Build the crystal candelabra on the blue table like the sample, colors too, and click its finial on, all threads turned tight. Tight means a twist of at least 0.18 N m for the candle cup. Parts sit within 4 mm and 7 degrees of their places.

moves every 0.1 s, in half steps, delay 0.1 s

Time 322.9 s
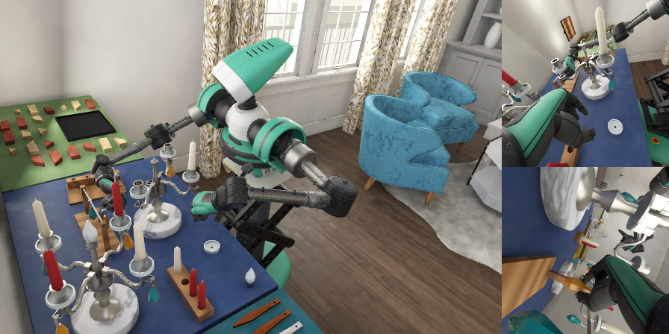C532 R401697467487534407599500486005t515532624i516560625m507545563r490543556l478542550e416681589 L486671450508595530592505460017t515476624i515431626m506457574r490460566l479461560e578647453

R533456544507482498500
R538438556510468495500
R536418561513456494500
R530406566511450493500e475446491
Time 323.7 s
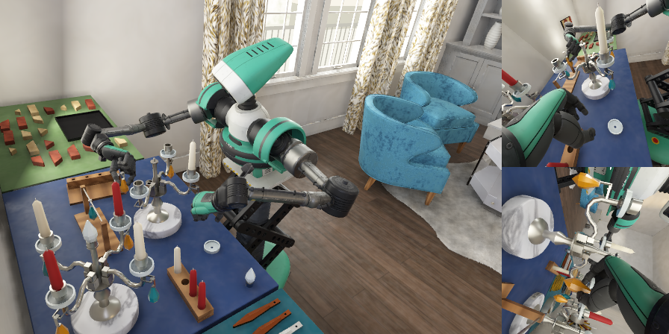C532 R412670487527541413596496528005t515532624i516560625m507545563r490543556l478542550e410669592 L486671450508595530592505460017t515476624i515431626m506457574r490460566l479461560e578647453

R447440547489476500500
R454466539494488500500
R473488522
R488494509
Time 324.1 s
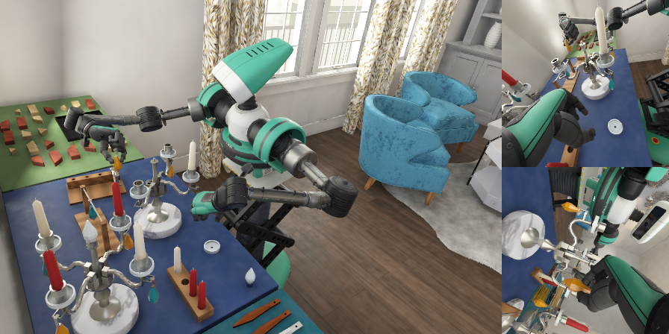C532 R403657497542535416590499544005t515532624i516560625m507545563r490543556l478542550e408661588 L486671450508595530592505460017t515476624i515431626m506457574r490460566l479461560e578647453

R499498502500498500500
hold
hold
R500500500
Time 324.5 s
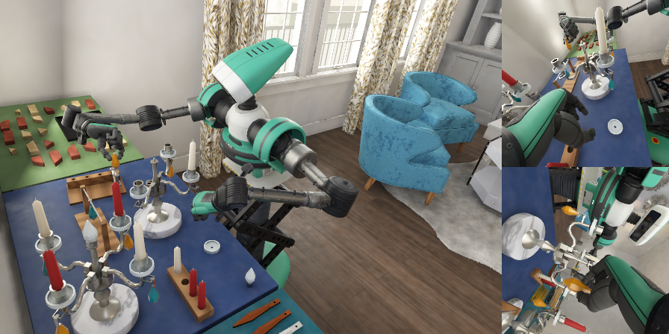C532 R402657499543535416589499545005t515532624i516560625m507545563r490543556l478542550e408660588 L486671450508595530592505460017t515476624i515431626m506457574r490460566l479461560e578647453

R500496500 L501494503
R502484501e511496487 L501484503e498496499
R502466501499500502500e521486478 L502468501e496488501
R504450501e527470471 L502454501e493482502
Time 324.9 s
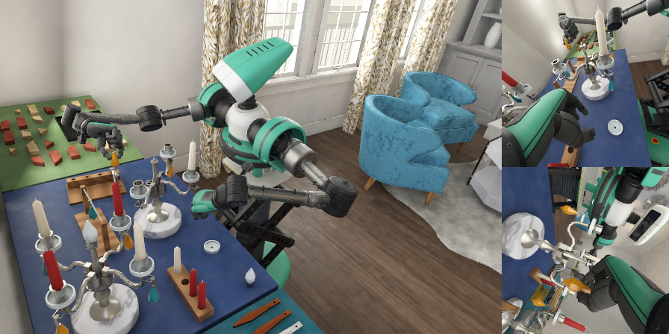C532 R402655499543535416589499545005t515532624i516560625m507545563r490543556l478542550e408660587 L485668451508595530592505460017t515476624i515431626m506457574r490460566l479461560e578647453

R504444501e527460471 L504446501497502501500e489484500
R502448501e525454477 L502450501e489484500
R500458500e521452484 L500456500e490482503
R500460500e519450488 L500460500e490478503
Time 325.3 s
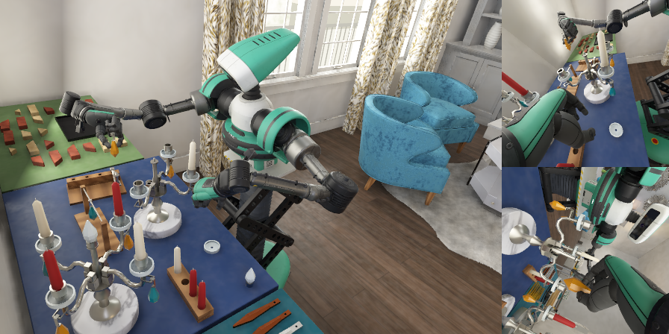C532 R402644499542535416589500545005t515532624i516560625m507545563r490543556l478542550e414652581 L486658451508595529591505459017t515476624i515431626m506457574r490460566l479461560e576643453

R500458500e517446489 L500456500e490476503
R500460500e515444493 L500460500e490476503
R500460500e512442496 L499460502e490474503
R500462500e511442500 L499462502e492474504
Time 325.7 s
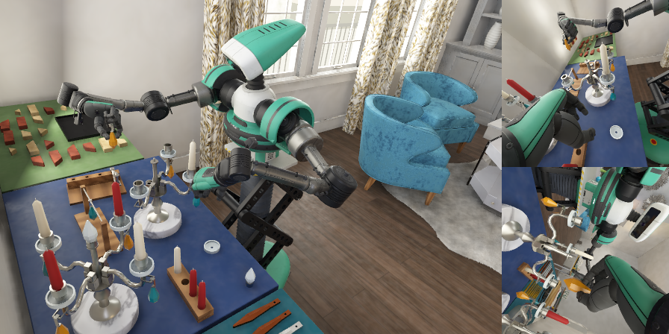C532 R402636499542534416589500545005t515532624i516560625m507545563r490543556l478542550e417642579 L486650451508595529591505459017t515476624i515431626m506457574r490460566l479461560e574639453

R500460500e508438501 L500460500e490474503
R500458500e508436501 L498458499e490474505
R500458500e508434501 L498458499e490472505
R500460500e509434499 L500460500501500498500e490472505
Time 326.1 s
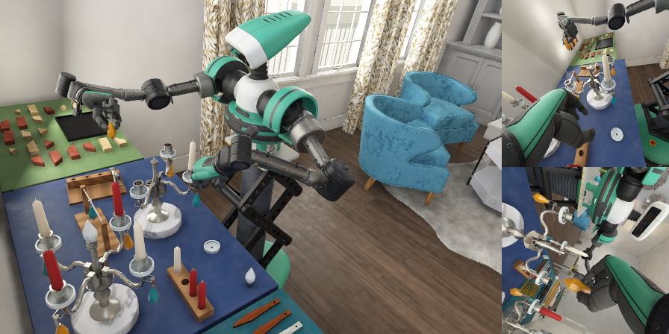C532 R402628499542535416589500545005t515532624i516560625m507545563r490543556l478542550e419629579 L486642451508595530591505459017t515476624i515431626m506457574r490460566l479461560e572634454

R498464499e509436499 L500464500e492474506
R498474499e510444497 L500474500e494478506
Re505468498 Le494494506
L498498499
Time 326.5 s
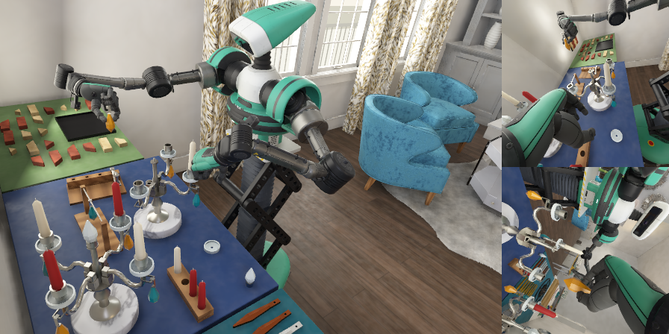C532 R402621498542535416589500545005t515532624i516560625m507545563r490543556l478542550e420617578 L486635451509595530591504459017t515476624i515431626m506457574r490460566l479461560e570628455

R498504499503502499500
R498498499
R500496500500500500500
hold
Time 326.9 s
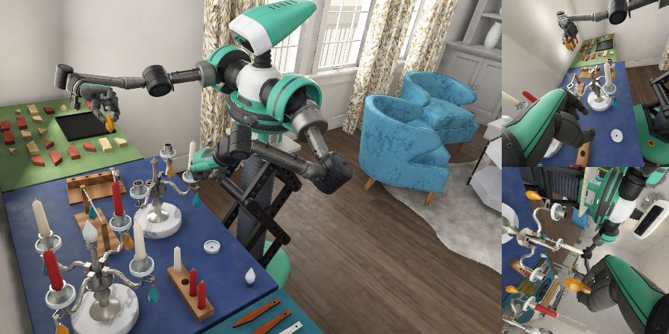C532 R402622498542535416590499545005t515532624i516560625m507545563r490543556l478542550e421615578 L485636450509595530591504459017t515476624i515431626m506457574r490460566l479461560e569629456

B500501500
B500504500
B499510500
B498517500
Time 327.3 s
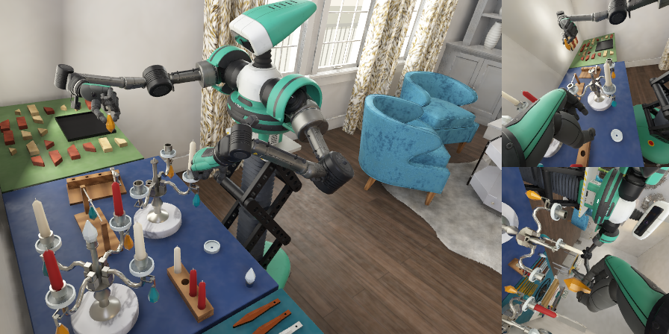C532 R402622498542535416589500545005t515532624i516560625m507545563r490543556l478542550e421615578 L486636450509595530591504459017t515476624i515431626m506457574r490460566l479461560e570629455

B498524500
B497530500
B497535500
B496540500
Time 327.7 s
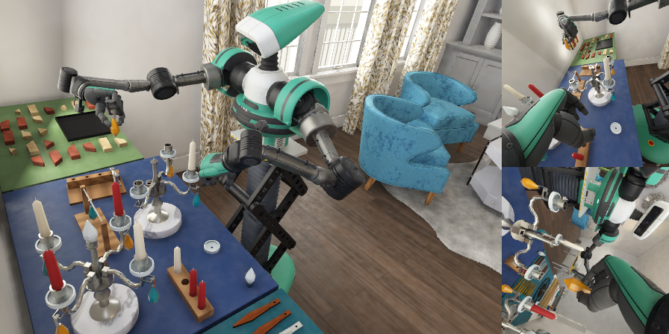C532 R409622490542535416589500545005t515532624i516560625m507545563r490543556l478542550e427615571 L493636442509595530591504459017t515476624i515431626m506457574r490460566l479461560e575629449

B496545500
R500498500 B495549500
B495552500
B495555500
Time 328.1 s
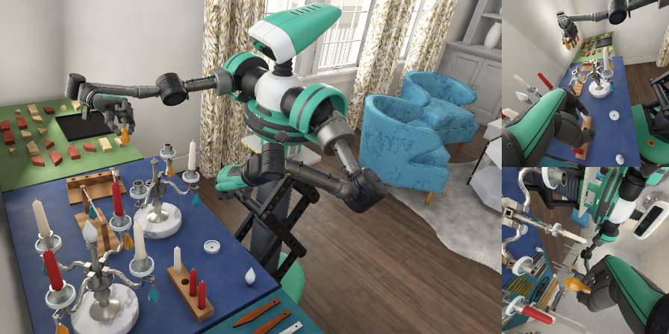C532 R421622477542535416589500545005t515532624i516560625m507545563r490543556l478542550e438615558 L505636429509595530591504459017t515476624i515431626m506457574r490460566l479461560e587629436

B495558500
B495560500
B494561500
B494561500
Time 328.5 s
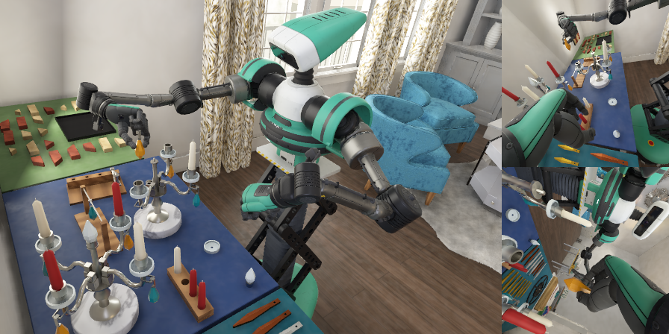C532 R436622459542535416589500545005t515532624i516560625m507545563r490543556l478542550e454615541 L520636411509595530591504459017t515476624i515431626m506457574r490460566l479461560e602629418

B494560500
B495559500
B495558499
B495556499
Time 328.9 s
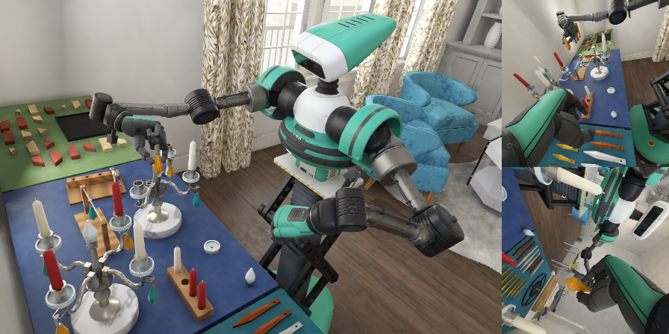C532 R453622441542535416589500545005t515532624i516560625m507545563r490543556l478542550e470615523 L537636393509595530591504459017t515476624i515431626m506457574r490460566l479461560e619629400

B495553500
B495549501
B496545500
B496541500
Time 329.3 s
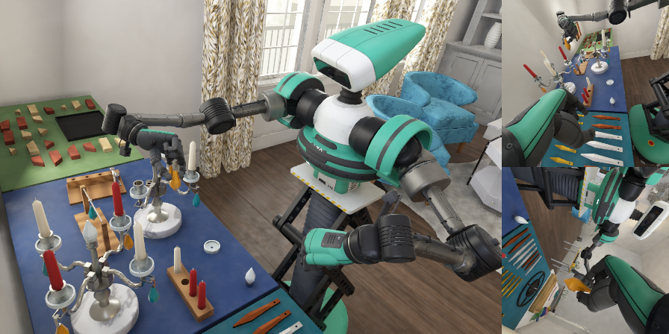C532 R467622425542535416589500545005t515532624i516560625m507545563r490543556l478542550e484615507 L551636377509595530591505459017t515476624i515431626m506457574r490460566l479461560e633629384

B497536500
B497530500
B498524500
B498518500
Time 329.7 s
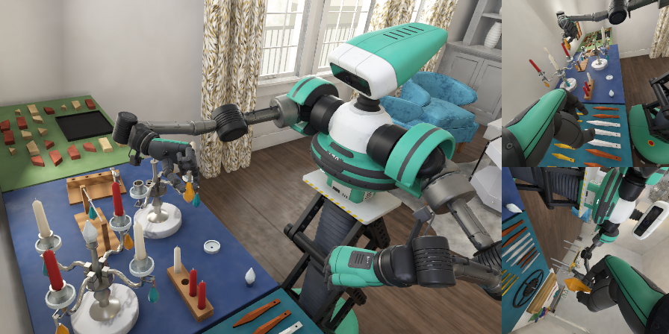C532 R476622415542535416589500545005t515532624i516560625m507545563r490543556l478542550e494615496 L560636367509595530591505459017t515476624i515431626m506457574r490460566l479461560e643629373

B499511500
B499505500
hold
hold
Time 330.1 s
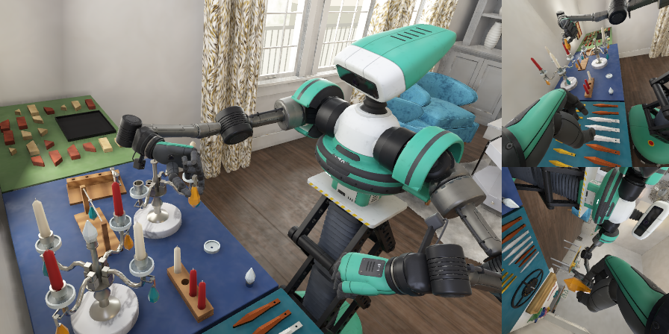C532 R479622412542535416589500545005t515532624i516560625m507545563r490543556l478542550e498615492 L563636364509595530591505459017t515476624i515431626m506457574r490460566l479461560e646629369

hold
hold
hold
R504508501506512500500
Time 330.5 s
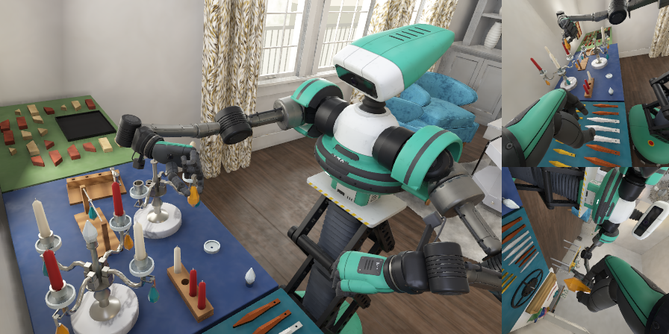C532 R478622412542535416589500545005t515532624i516560625m507545563r490543556l478542550e498615492 L562636364509595530591504459017t515476624i515431626m506457574r490460566l479461560e646629369

R509520505515524501500
R510534514522538504500
R511540517526544505500
R510544520527550507500
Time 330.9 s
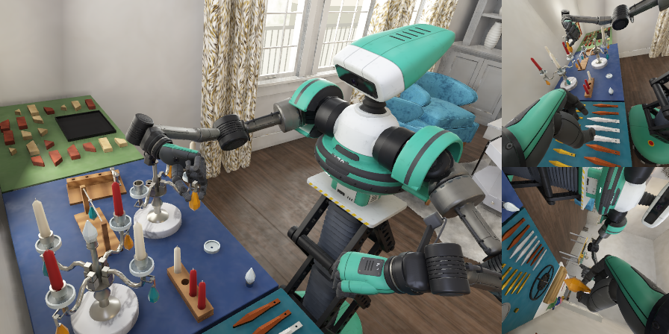C532 R479627413525545414596498527005t515532624i516560625m507545563r490543556l478542550e496626501 L562636364509595530591504459017t515476624i515431626m506457574r490460566l479461560e646629369

R508546520526550509500
R503546520525550513500
R502548520524550515500e501520577
R496548522524550517500
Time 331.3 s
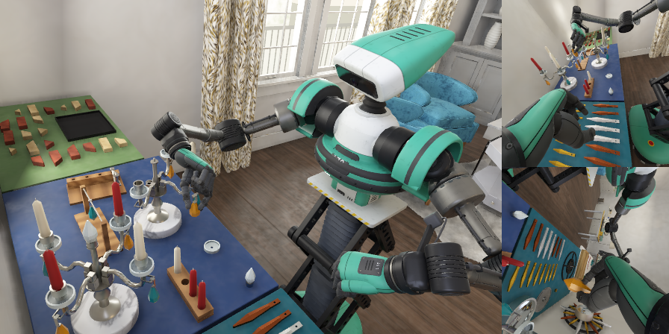C532 R479637417492561421600504493005t515532624i516560625m507545563r490543556l478542550e495637517 L562636364509595530591504459017t515476624i515431626m506457574r490460566l479461560e646629369

R493548525523550519500
R491548526522550523500
R489548526519550524500
R485550524517550525500
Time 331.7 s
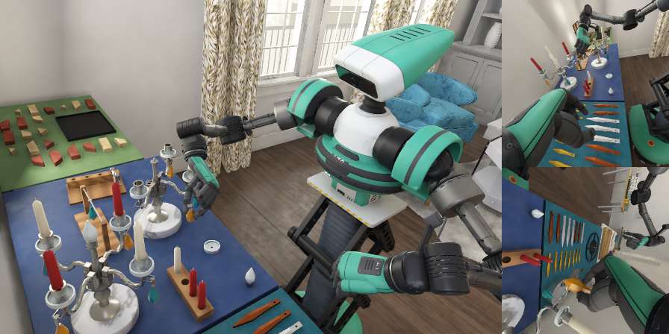C532 R476647423458568440590521461005t515532624i516560625m507545563r490543556l478542550e496638530 L562636364509595530591504459017t515476624i515431626m506457574r490460566l479461560e646629369

R481550525515550529500
R476550527513550530500
R473550529508550531500
R469548529504550531500
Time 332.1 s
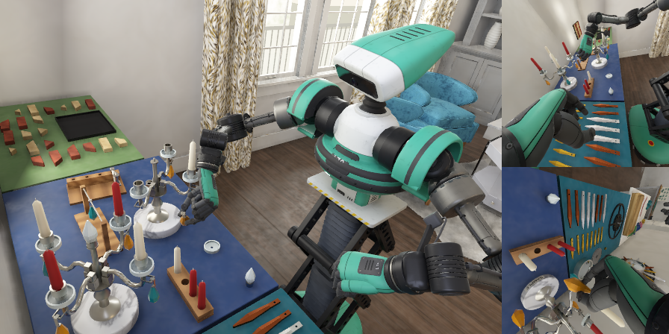C532 R471657429429562467566541437005t515532624i516560625m507545563r490543556l478542550e497639537 L562636364509595530591504459017t515476624i515431626m506457574r490460566l479461560e646629369

R469548529501550532500
R464546530497550533500
R462546531492550533500
R458544530489550532500
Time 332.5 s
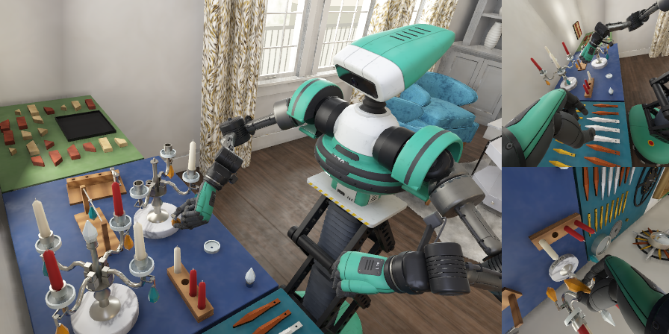C532 R463666436410544494531551420005t515532624i516560625m507545563r490543556l478542550e499643538 L562636364509595530591504459017t515476624i515431626m506457574r490460566l479461560e646629369

R453542530487550531500
R452540528484550528500
R450538529480552527500
R450534527477550524500
